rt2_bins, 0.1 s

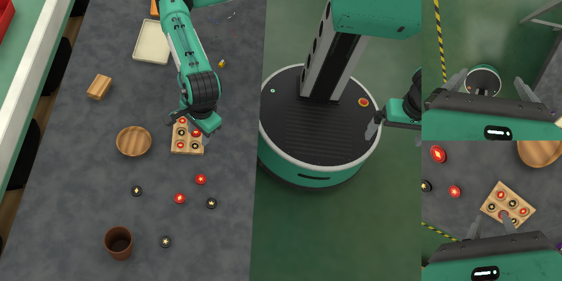R 568 -500 59, 0 1 -100, -65 -76 -1, 44. L 602 -33 213, 0 0 -100, 0 -100 0, 110. Camera 1225 -471 1129, -51 0 -86, -10 99 7

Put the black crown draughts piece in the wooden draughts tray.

0 146 133 130 128 128 128 154 128 128 128 128 128 128 0
